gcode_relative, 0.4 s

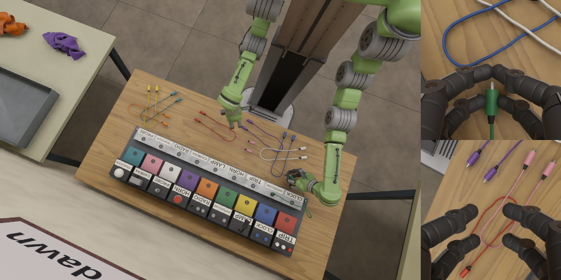R 363 -152 166, -8 15 -98, 87 50 0, 24, tips 18 -20 146, 18 20 147, -18 20 147, -18 -20 147. L 476 206 29, -24 -44 -87, -88 48 0, 0, tips 18 7 145, 18 -5 144, -18 -12 146, -18 14 146. Base. Camera 750 -108 1237, -23 -10 -97, -40 92 0

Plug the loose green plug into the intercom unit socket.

T1 G91 G1 X-0.5 Y0.3 Z0.2 A0.0 B0.0 C0.0 S24.1
T2 G91 G1 X-1.1 Y-7.0 Z3.8 A0.2 B0.1 C15.8 S9.2
T2 M100 (thumb) 0.0 5.0 2.0
T2 M100 (index) 0.0 -7.1 2.8
T2 M100 (middle) 0.0 -6.1 2.8
T2 M100 (ring) 0.0 4.4 2.8
